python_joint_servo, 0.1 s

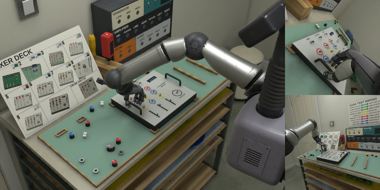R joints 113 2 38 66 -65 -90 145, 553 -99 84, 0 0 -100, -17 -99 0, 26, tips 12 20 104, 18 59 105, 4 59 105, -10 59 102. Torso joints 722. Base. Camera -32 743 970, 42 -65 -64, -84 -54 0
arm.servo_j([1.979, 0.040, 0.664, 1.150, -1.136, -1.570, 2.523])
arm.gripper.move(0.026)
arm.move_thumb(0.012, 0.020, 0.104)
arm.move_index(0.018, 0.059, 0.105)
arm.move_middle(0.004, 0.059, 0.105)
arm.move_ring(-0.010, 0.059, 0.102)
torso.move(0.722)
base.move(0.000, 0.000, 0.000)

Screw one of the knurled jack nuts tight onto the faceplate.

arm.servo_j([2.034, 0.056, 0.695, 1.152, -1.129, -1.628, 2.494])
arm.move_thumb(0.012, 0.021, 0.104)
